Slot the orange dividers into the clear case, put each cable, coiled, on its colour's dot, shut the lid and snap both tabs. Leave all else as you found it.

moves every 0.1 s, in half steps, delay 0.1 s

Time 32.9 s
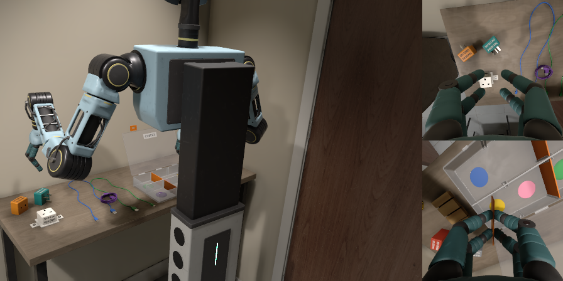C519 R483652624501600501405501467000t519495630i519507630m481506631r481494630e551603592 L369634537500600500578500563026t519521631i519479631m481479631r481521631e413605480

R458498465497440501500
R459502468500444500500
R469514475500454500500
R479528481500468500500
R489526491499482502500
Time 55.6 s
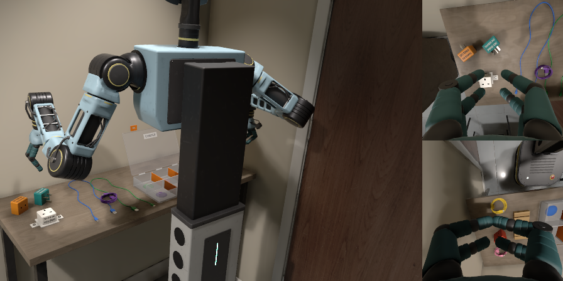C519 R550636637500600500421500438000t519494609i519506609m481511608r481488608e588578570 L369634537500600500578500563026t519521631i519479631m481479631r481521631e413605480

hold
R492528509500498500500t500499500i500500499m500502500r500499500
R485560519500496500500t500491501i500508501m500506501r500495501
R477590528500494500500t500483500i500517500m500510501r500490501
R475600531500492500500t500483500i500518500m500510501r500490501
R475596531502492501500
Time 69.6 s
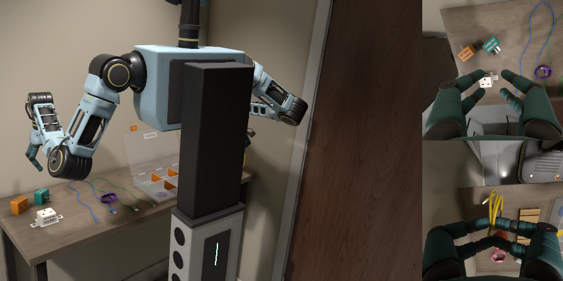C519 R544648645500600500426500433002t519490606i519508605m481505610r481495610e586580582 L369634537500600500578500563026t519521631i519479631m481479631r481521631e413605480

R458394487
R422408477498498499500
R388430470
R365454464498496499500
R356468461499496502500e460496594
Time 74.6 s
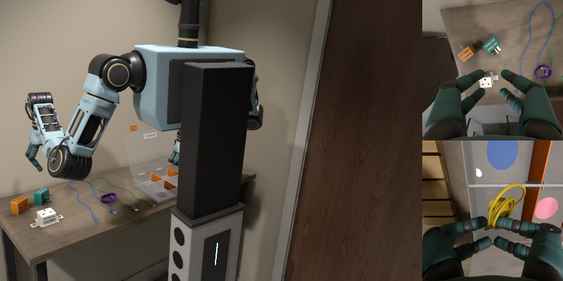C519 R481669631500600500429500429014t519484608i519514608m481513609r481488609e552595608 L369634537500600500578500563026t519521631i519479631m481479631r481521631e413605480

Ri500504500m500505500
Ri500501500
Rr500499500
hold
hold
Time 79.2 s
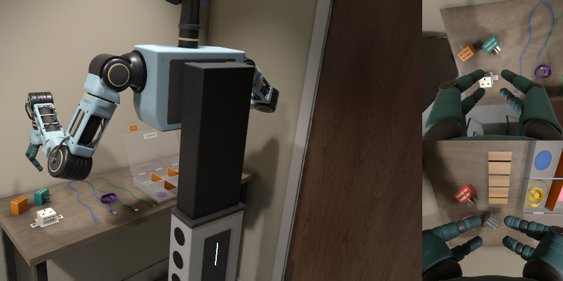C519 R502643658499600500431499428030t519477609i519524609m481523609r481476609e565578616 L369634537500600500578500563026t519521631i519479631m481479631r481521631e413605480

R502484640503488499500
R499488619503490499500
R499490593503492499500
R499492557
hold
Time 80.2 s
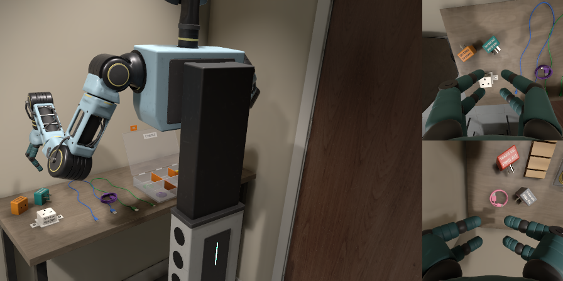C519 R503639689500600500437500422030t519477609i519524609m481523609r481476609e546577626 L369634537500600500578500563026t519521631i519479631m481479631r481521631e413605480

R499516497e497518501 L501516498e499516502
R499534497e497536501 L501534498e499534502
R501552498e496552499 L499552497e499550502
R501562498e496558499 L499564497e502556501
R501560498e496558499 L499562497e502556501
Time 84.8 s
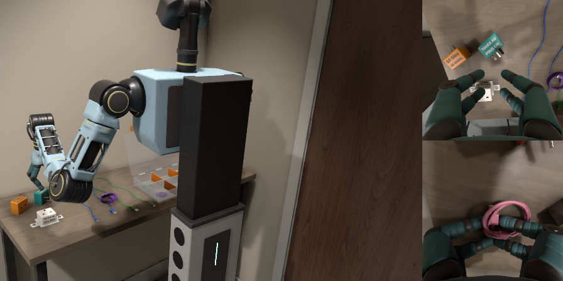C519 R501679689500600501440500420015t519486609i519517609m481507611r481495611e535600624 L369652536500600500578500563026t519521631i519479631m481479631r481521631e413623480

Rt500506496i500491494m500489491r500511491
Rt500508495i500488492m500487489r500513489
Rt500506496i500491494m500488490
Rt500503498i500495497m500490493r500509493
Rt500501500i500497499m500491494r500509494
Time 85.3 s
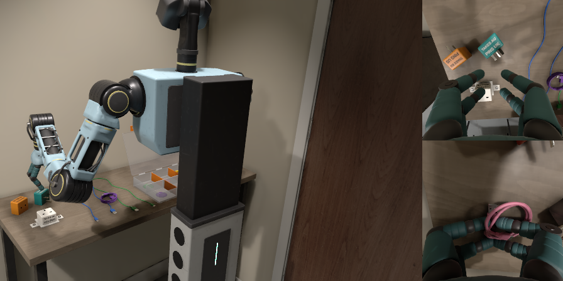C519 R501679689500600500440500420006t519489606i519512605m481506609r481496609e534600624 L369652536500600500578500563026t519521631i519479631m481479631r481521631e413623480

Rt500502500
Ri500496499m500490493r500510493
R502502497t500501501i500499501m500492495r500507495
R501500498t500500501i500501501m500494496r500506496
R501498498
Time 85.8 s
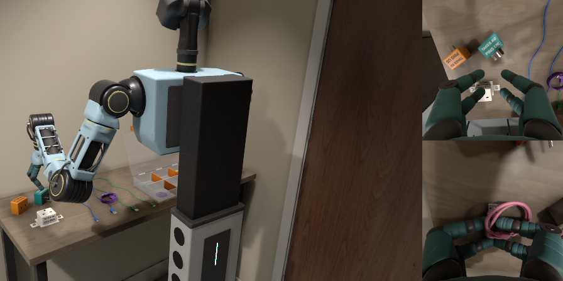C519 R501679689500600500440500420006t519489606i519512606m481507610r481496610e534600624 L369652536500600500578500563026t519521631i519479631m481479631r481521631e413623480

R501498498
R501496498i500500501
R501494498
R501492498m500493496
R502492497i500499500r500507495
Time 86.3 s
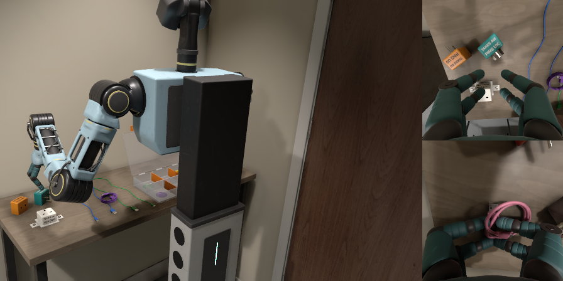C519 R501678689500600500441500420007t519489607i519512607m481507610r481496610e535600624 L369652537500600500578500563026t519521631i519479631m481479631r481521631e413623480

R502492497t500501500i500498500m500492495
R501492498i500498499m500491494r500508494
R501492498t500502499i500498499r500509494
R501492498t500502499i500497499m500490493r500510493
R499490497t500502499i500497499m500489493
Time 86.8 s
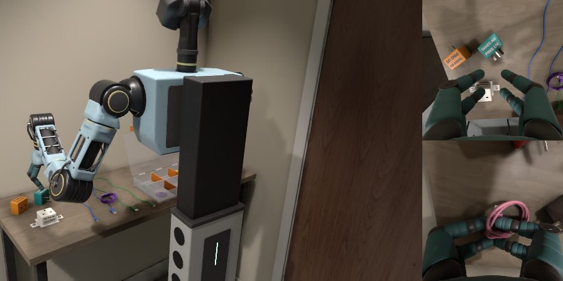C519 R501677689500600500440500420003t519490607i519510606m481506610r481496610e536600624 L369652537500600500578500563026t519521631i519479631m481479631r481521631e413623480

R499490497t500502499i500497498m500488492r500511492
R499488497t500503499i500496498m500488491r500512491
R501486498m500487490r500513490
R501480498t500503498i500495497
R501474498t500503498m500485489r500514489
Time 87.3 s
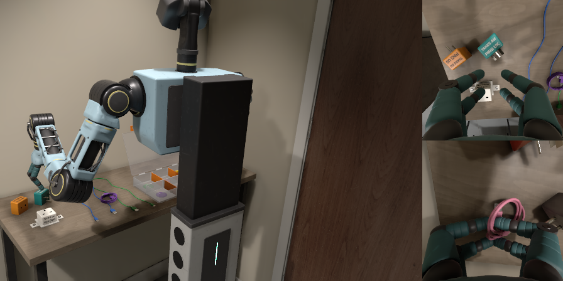C519 R501675689500600500440500420001t519492606i519509606m481506611r481496611e537600625 L369652537500600500578500563026t519521631i519479631m481479631r481521631e413623480

R501466498t500504498i500494496m500485488r500515488
R502460497
R501452498i500494496m500484488
R502450497
R499462497
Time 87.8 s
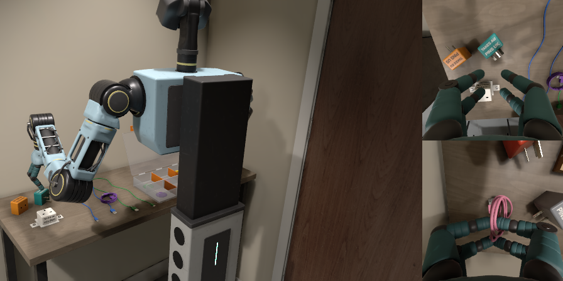C519 R501666689500600500440500420000t519492606i519508606m481506611r481496611e541598625 L369652537500600500578500563026t519521631i519479631m481479631r481521631e413623480

Rm500484487
Rt500504497
Ri500493495
hold
hold
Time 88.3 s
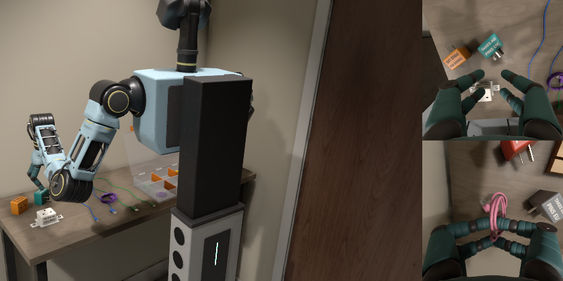C519 R501664689500600500440500420000t519492606i519508606m481506611r481496611e542597625 L369652537500600500578500563026t519521631i519479631m481479631r481521631e413623480

hold
hold
hold
hold
R501466498
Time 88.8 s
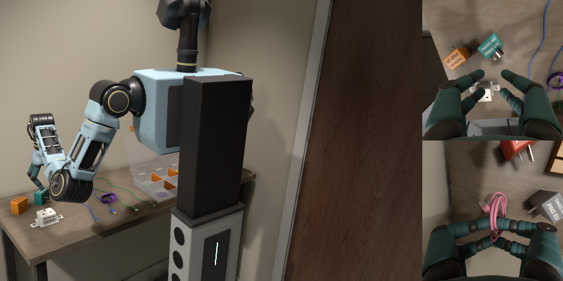C519 R501664689500600500440500420000t519492606i519508606m481506611r481496611e542597625 L369652537500600500578500563026t519521631i519479631m481479631r481521631e413623480

R501432498
R501398498
R502382494
R500378481
R498382463
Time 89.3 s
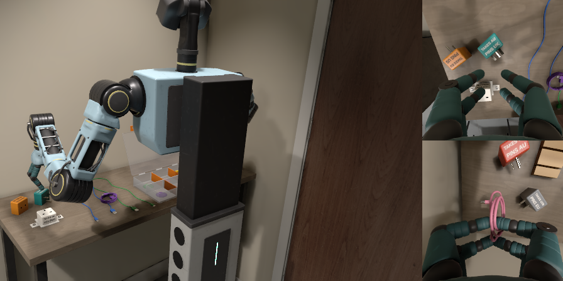C519 R501645688500600501440501420000t519492606i519508606m481506611r481496611e547592627 L369652537500600500578500563026t519521631i519479631m481479631r481521631e413623480

R497400428
R497420395
R496442368
R493456357e570480474
R482468352e557468482
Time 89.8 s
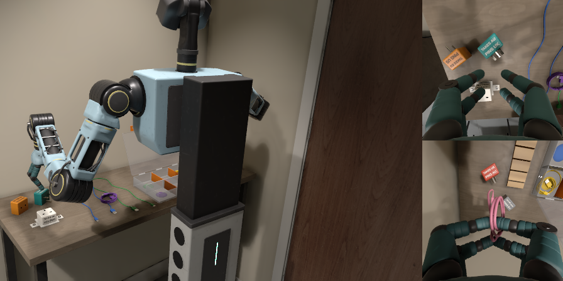C519 R500629668500600502440502420000t519492606i519508606m481506611r481496611e561589623 L369652537500600500578500563026t519521631i519479631m481479631r481521631e413623480

R468474355496504499500e537474491
R445482361496506499500e502492504
R428488369494508501500e470512514
R414494379496510502500e442520522
R409500388497510501500e431516529
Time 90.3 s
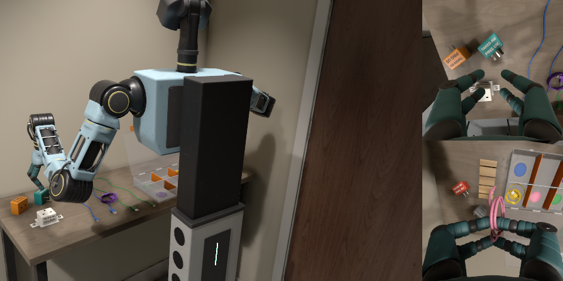C519 R491625643501600501438501422000t519492606i519508606m481506611r481496611e563586623 L369652537500600500578500563026t519521631i519479631m481479631r481521631e413623480

R409504398497510501500e423506533
R415508404499510502500e421500532
R420510410499510502500e419500528
R423512414499510502500e416504522
R430512421499508502500e419500518
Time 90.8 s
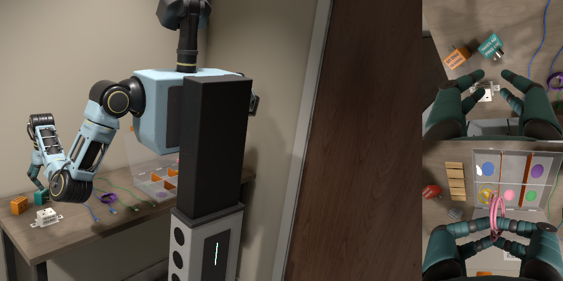C519 R471627621501600501432501427000t519492606i519508606m481506611r481496611e545588630 L369652537500600500578500563026t519521631i519479631m481479631r481521631e413623480

R440512432499506502500e427500512
R461508453
R480504475
hold
hold
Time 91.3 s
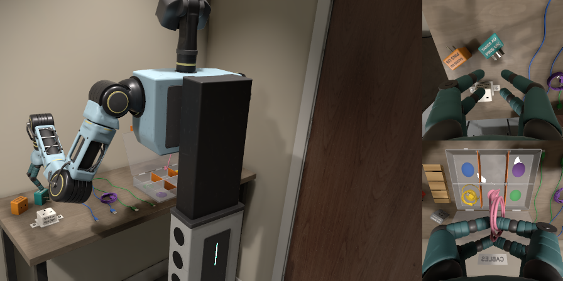C519 R463629612501600501430501429000t519492606i519508606m481506611r481496611e535588631 L369652537500600500578500563026t519521631i519479631m481479631r481521631e413623480

hold
hold
hold
hold
hold
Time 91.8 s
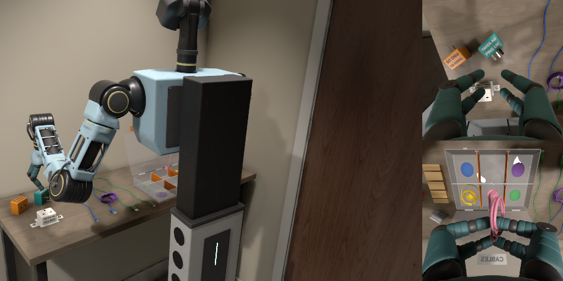C519 R463629612500600500430500429000t519492606i519508606m481506611r481496611e535588631 L369652537500600500578500563026t519521631i519479631m481479631r481521631e413623480

hold
hold
hold
hold
hold
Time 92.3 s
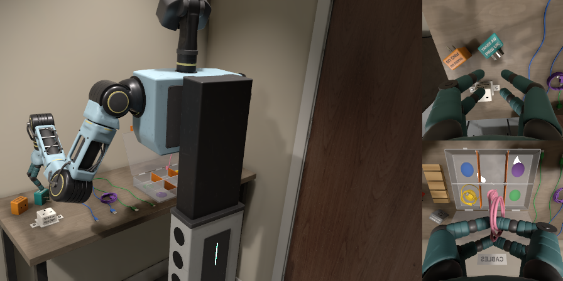C519 R463629612500600500430500429000t519492606i519508606m481506611r481496611e535588631 L369652537500600500578500563026t519521631i519479631m481479631r481521631e413623480

R499524502501502503500
R497550505502502504500
R496574507504502505500
R496582507506500506500
R492578505507500507500
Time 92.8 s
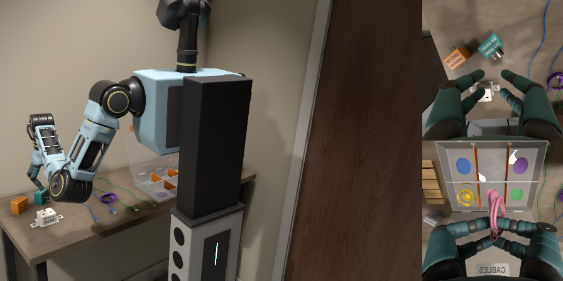C519 R462639613498600502429500430000t519492606i519508606m481506611r481496611e537591630 L369652537500600500578500563026t519521631i519479631m481479631r481521631e413623480

R493570500506500509500
R492564495506500509500
R491560492506500509500
R493558493507500507500
R496556495507500507500
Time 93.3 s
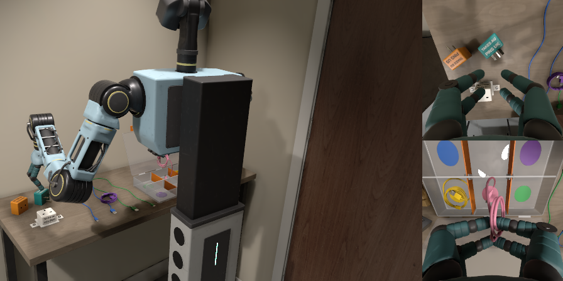C519 R459653613493600506429499429000t519492606i519508606m481506611r481496611e538596627 L369652537500600500578500563026t519521631i519479631m481479631r481521631e413623480

R501554498507500507500
R507550504507500507500
R513546509507500507500
R519540515507500507500
R522534517506500506500
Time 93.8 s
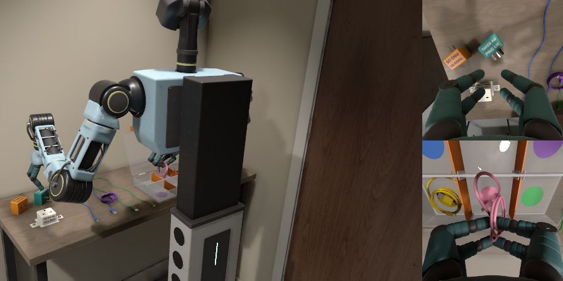C519 R461664614488599511429500429000t519492606i519508606m481506611r481496611e541599625 L369652537500600500578500563026t519521631i519479631m481479631r481521631e413623480

R524530518t500504498i500494496
R517520514t500500499i500498498m500491491r500508491
Rt500493501i500505501m500504496r500495496
Rt500488503i500511503m500513498r500485498
Rt500488503i500512503m500514499r500484499
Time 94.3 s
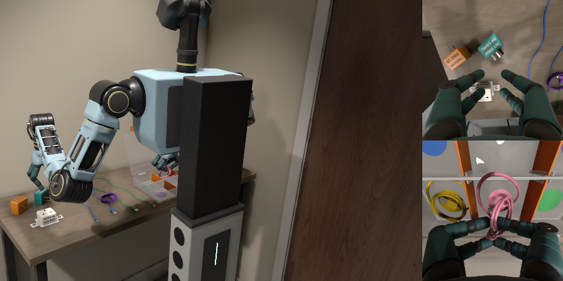C519 R463668617487598513429500429009t519486607i519512607m481509609r481491609e544598624 L369652537500600500578500563026t519521631i519479631m481479631r481521631e413623480

Rt500493501i500508502r500488500
Rt500498500r500495500
hold
hold
hold
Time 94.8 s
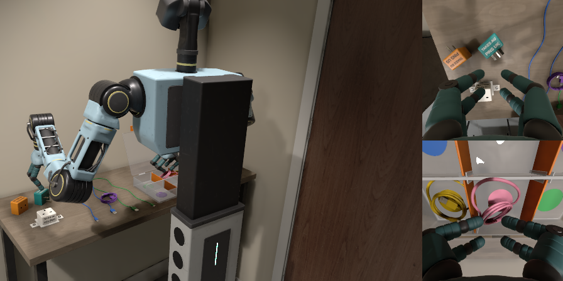C519 R463668617487598513429500429023t519480609i519520609m481520609r481480609e544598624 L369652537500600500578500563026t519521631i519479631m481479631r481521631e413623480

hold
R509478489496500495500t500502500i500498500m500497500r500502500
R519462479490500489500t500505500i500495500m500495500r500505500
R534460463485500486500m500495500
R547476447484500485500t500505500i500495500m500495500r500505500
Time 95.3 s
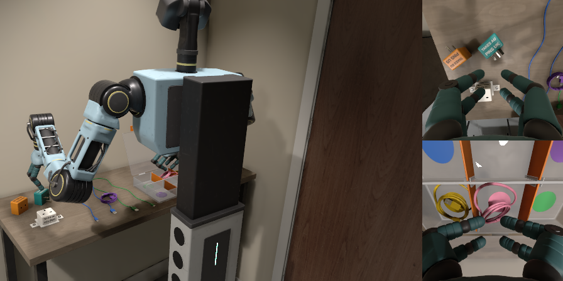C519 R466663614491599509429500429016t519484609i519516609m481516609r481484609e545597625 L369652537500600500578500563026t519521631i519479631m481479631r481521631e413623480

R554494440485500486500t500505500i500495500m500495500r500505500
R552506443487500487500t500505500i500495500m500495500r500505500
R536522459t500505500i500495500m500495500r500505500
R519532479494500494500t500505500i500495500m500495500r500505500
R497530501t500505500i500495500m500495500r500505500
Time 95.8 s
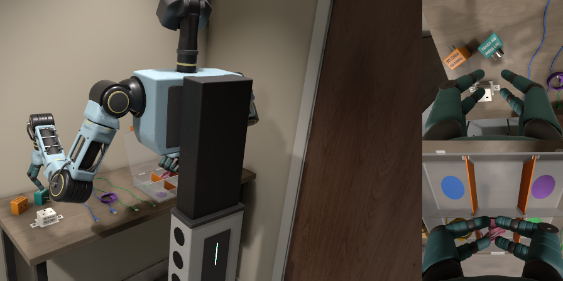C519 R475665604499600501429500430002t519491609i519510609m481510609r481490609e548598623 L369652537500600500578500563026t519521631i519479631m481479631r481521631e413623480

R483518515t500505500i500495500m500495500r500505500
R476510522t500501500i500499500m500499500r500501500
R474510521t500502499i500497498m500497498r500503498
R476516518t500503498i500495497m500495497r500505497
R480516513t500506495i500491493m500491493r500509493
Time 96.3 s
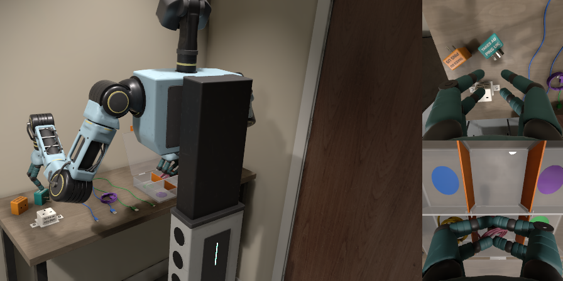C519 R471669607500600500429500429000t519494609i519507609m481507609r481493609e545599623 L369652537500600500578500563026t519521631i519479631m481479631r481521631e413623480

R487496508t500508494i500488491m500488491r500511491
R497468508t500507494i500489491m500489491
R512446518t500502497i500494495m500495495r500505495
R527438528t500493500i500505499m500506499r500495499
R542434542t500487501i500512501m500513501r500487501
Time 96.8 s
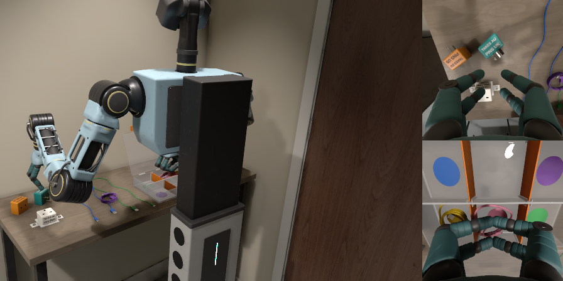C519 R470663611499600500429500429000t519493608i519506608m481506608r481494608e545597625 L369652537500600500578500563026t519521631i519479631m481479631r481521631e413623480

R550432547t500487501i500513501m500513501r500487501
R549438546t500492501
R541448539
R527466525m500501500r500499500
Rt500501500i500499500
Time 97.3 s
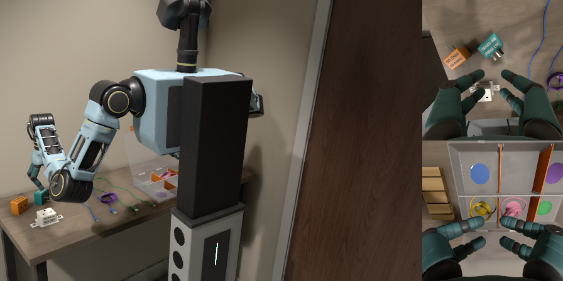C519 R479651620499600500429500429021t519481609i519519609m481519609r481481609e555588626 L369652537500600500578500563026t519521631i519479631m481479631r481521631e413623480

Ri500499500r500501500
R503498499
hold
hold
R501496498e498490503 L501496498
R501486498e498480503 L501484498e500484500
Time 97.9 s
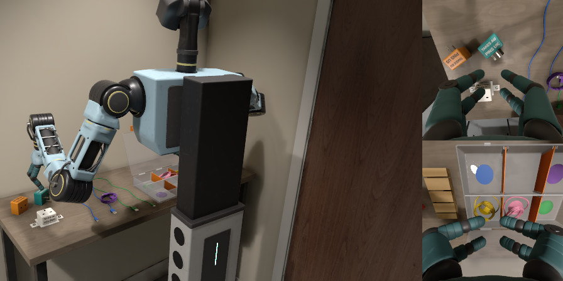C519 R480650620500600500429500429019t519482609i519518609m481518609r481482609e556587627 L369652537500600500578500563026t519521631i519479631m481479631r481521631e413623480

R501468498e498464503 L501466498e499468502
R501450498e499452502 L501448498e496454502
R501434498e499444502 L501434498e491444499
R501434498e499442502 L501434498e489440498
R501440498e499444502 L501440498e496444499
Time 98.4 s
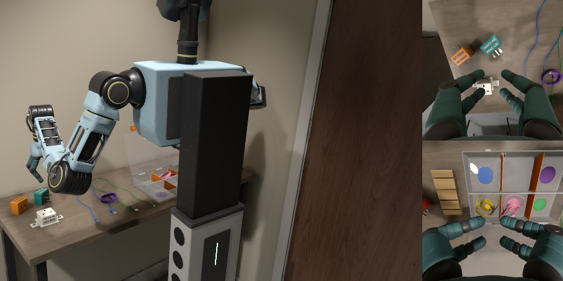C519 R480640620499600500429500430019t519482609i519518609m481518609r481482609e556577627 L369641537500600500578500563026t519521631i519479631m481479631r481521631e412614480

R501446498e497448501 L501446498e499446502
R501448498e498448499 L501448498e502448504
R501446498e498448499 L501446498e500446500
R501448498e498448499 L501450498e505448503
R501460498e498452499 L501460498e506450502
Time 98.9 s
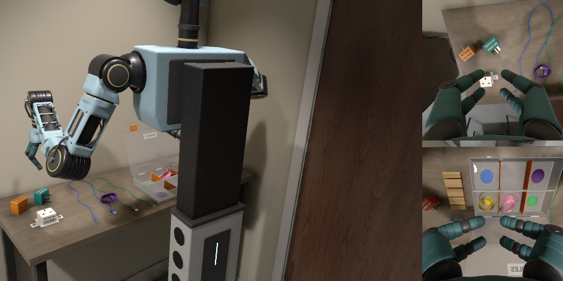C519 R480630620500600500429500430019t519482609i519518609m481518609r481482609e556568627 L369631537500600500578500563026t519521631i519479631m481479631r481521631e412605480

hold
hold
hold
hold
R517516514
R536538529
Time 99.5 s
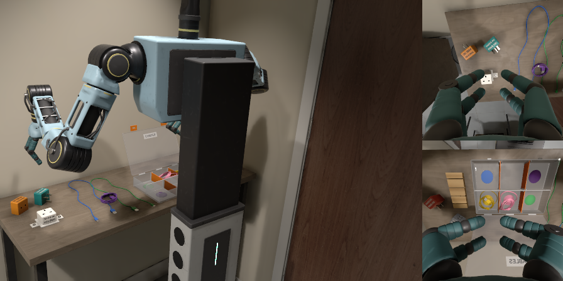C519 R480627620500600500429500429019t519482609i519518609m481518609r481482609e555562627 L369628537500600500578500563026t519521631i519479631m481479631r481521631e413599480

R559564548
R570576558500500500500
R568572557 L503498499
R557560544
R536536529
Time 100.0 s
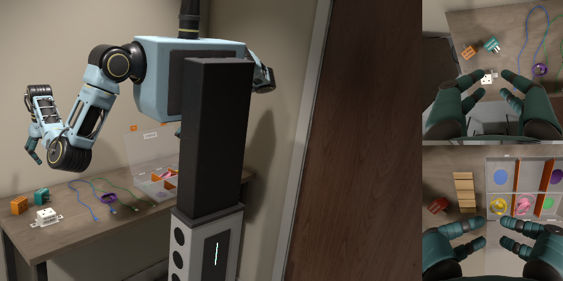C519 R490639629500600500429500429019t519482609i519518609m481518609r481482609e562560624 L369628537500600500578500563026t519521631i519479631m481479631r481521631e413599480

hold
hold
hold
hold
Rt500498503i500502503m500501503r500498503
Rt500488513i500512513m500511513r500488513
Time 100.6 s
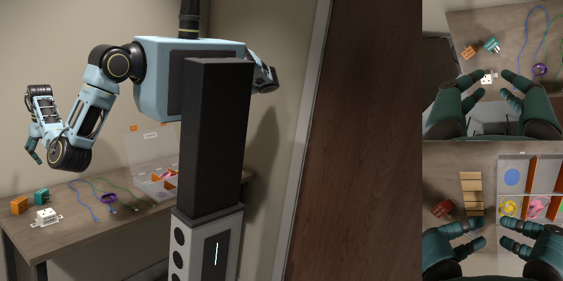C519 R494643633500600500429500429019t519482609i519518609m481518609r481482609e564559623 L369628537500600500578500563026t519521631i519479631m481479631r481521631e413599480

Rt500473521i500529522m500529522r500471522
Rt500462518i500541519m500541519r500460519
Rt500464509i500536510m500536510r500464510
Ri500524502m500524502r500476502
Rm500511499
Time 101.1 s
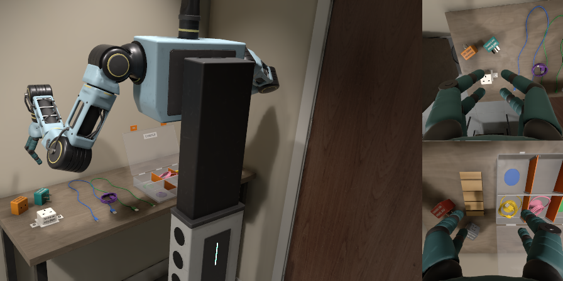C519 R494643633500600500429500429109t519437632i519562631m481562632r481438631e564559623 L369628537500600500578500563026t519521631i519479631m481479631r481521631e413599480

hold
hold
Re501508496
Re505526484
Re509544472
Re511558462
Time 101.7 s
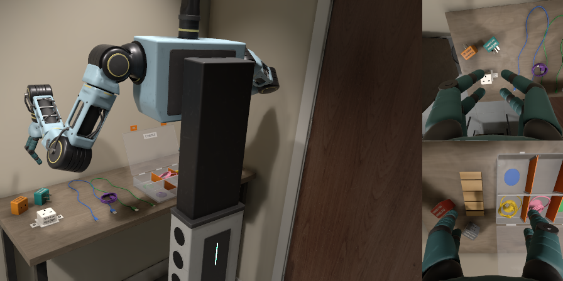C519 R494643633500600500429500429111t519434631i519566631m481566631r481434631e565562621 L369628537500600500578500563026t519521631i519479631m481479631r481521631e413599480

Re509568453
R501500498e505576446
Re498584434
Re488592423
Re477596411
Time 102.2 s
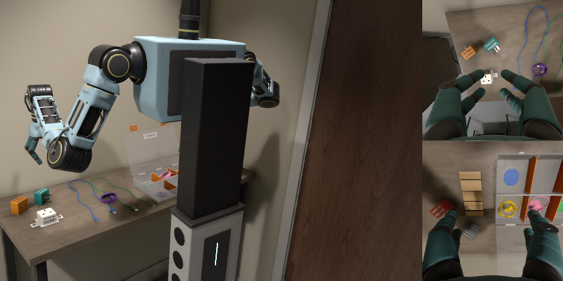C519 R494643633500600500429499429111t519434631i519566631m481566631r481434631e566578609 L369627537500600500578500563026t519521631i519479631m481479631r481521631e413599480

Re463598404
Re448594397
Re432588396
Re418578396
Re405568400
